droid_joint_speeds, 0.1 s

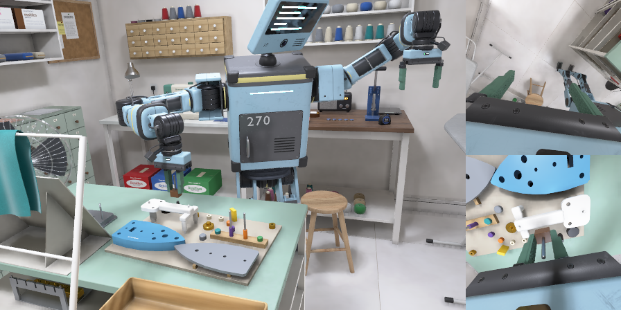R joints 100 64 -87 103 88 -90 66, 458 -375 1014, 1 -1 -100, -46 -89 0, 29. L joints 25 118 9 103 122 -103 17, 315 485 1272, 0 0 -100, 0 -100 0, 110. Torso joints 492. Base. Camera 1521 -241 1460, -95 5 -31, 7 100 -5

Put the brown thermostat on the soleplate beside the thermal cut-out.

[-0.09, 0.54, 0.10, -0.14, 0.01, 0.01, -0.68, 1.00, 0.01, 0.00, 0.00, 0.00, 0.00, 0.00, 0.00, 0.00, 0.000, 0.000, 0.000, 0.00]
